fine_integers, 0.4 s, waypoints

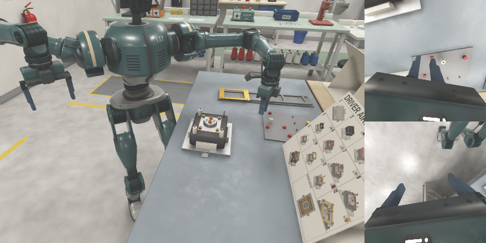R 250 -379 235, 0 0 -100, -18 98 0, 110. L 463 375 106, 1 -1 -100, -43 90 -1, 24. Base. Camera 1041 -315 604, -73 39 -56, 46 89 1
24979,-37920,23498,2859,-31246,-14,11000,46286,37523,10639,-6964,30560,-153,2424,0,0,0

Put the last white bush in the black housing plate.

24979,-37919,23491,2861,-31244,-2,11000,45477,45007,8056,-7561,30422,-67,2424,-11,18,-3
